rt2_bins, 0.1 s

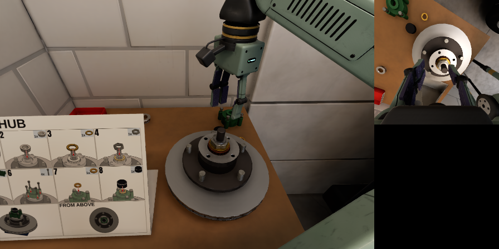R 596 -68 257, 1 -1 -100, -85 -53 -1, 54. Base. Camera 240 6 489, 76 5 -64, 7 -100 0

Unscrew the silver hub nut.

0 122 130 123 128 128 123 141 128 128 128
